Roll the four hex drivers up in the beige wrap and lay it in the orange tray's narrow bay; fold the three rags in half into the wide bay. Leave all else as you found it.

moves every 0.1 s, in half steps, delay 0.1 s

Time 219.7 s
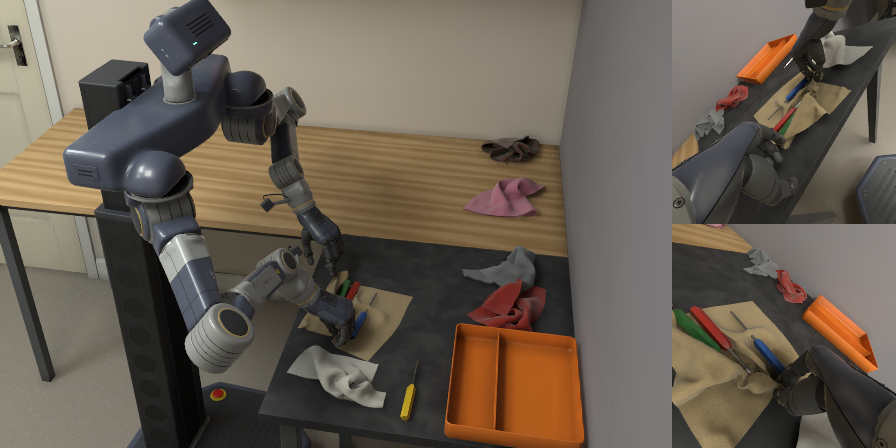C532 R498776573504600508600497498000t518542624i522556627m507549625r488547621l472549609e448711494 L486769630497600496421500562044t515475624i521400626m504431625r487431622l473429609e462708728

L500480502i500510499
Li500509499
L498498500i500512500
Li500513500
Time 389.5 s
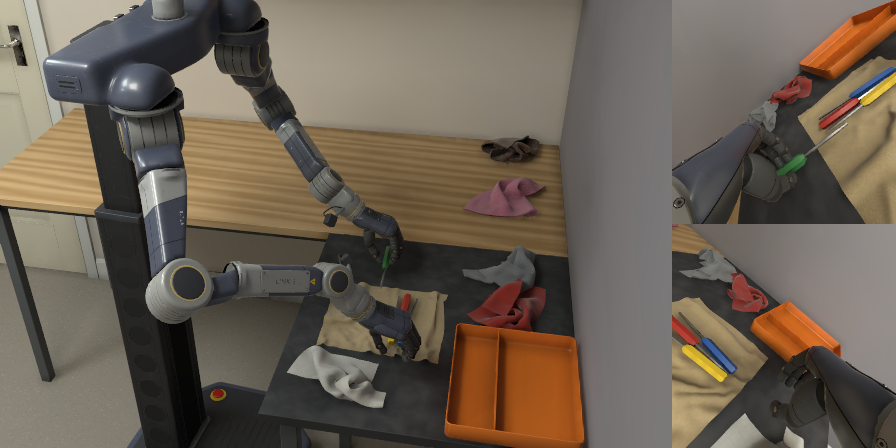C532 R527762544507599508600493497028t515525625i521568626m504568625r488569621l472571609e432690501 L528767631520598495405520524013t516469624i522441625m504442625r487443622l472445609e457699707

hold
L496500476499498492500
L492500451497498486500e497528466
L490500443495498486500e511524463
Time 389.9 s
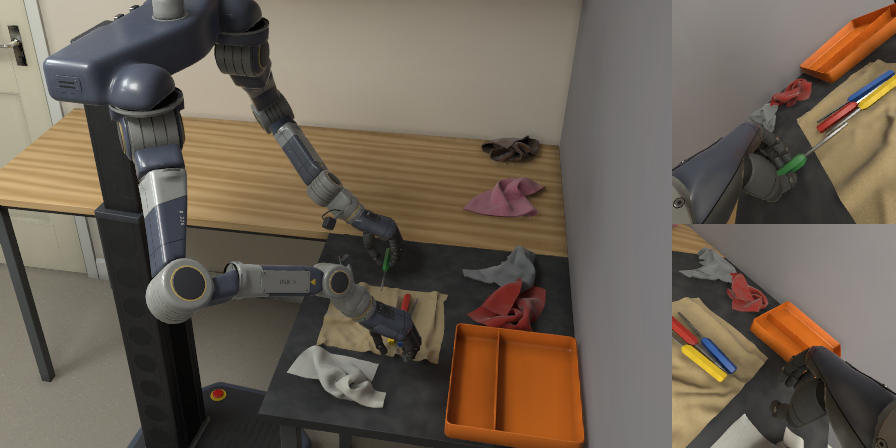C532 R527762544507599508600493497028t515525625i521568626m504568625r488569621l472571609e432690501 L528767627524597495406524523013t516469624i522441625m504442625r487443622l472445609e456701705

L490502443495498488500e505526458
L492504443497498490500
L494502445497498490500
L496502448499498490500
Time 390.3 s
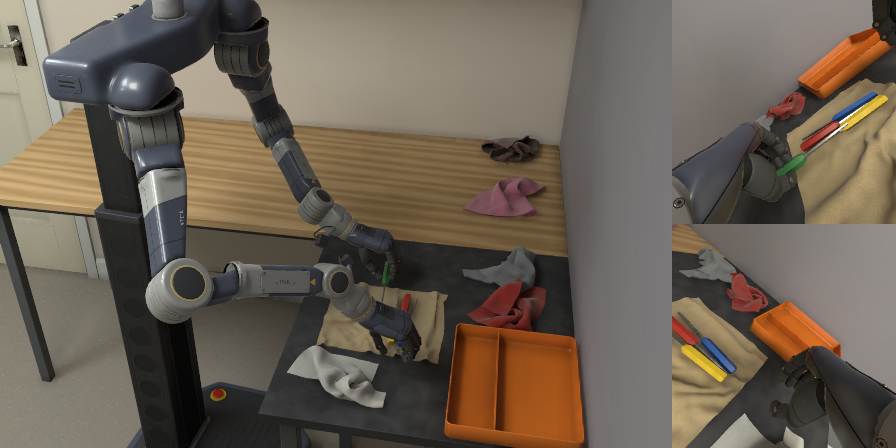C532 R527762544507599509600493497028t515525625i521568626m504568625r488569621l472571609e432690501 L527767615532594493408533521013t516469624i522441625m504442625r487443622l472445609e456707696

L498504448498498494500
L498506448498498496500
L500508450
L502518452
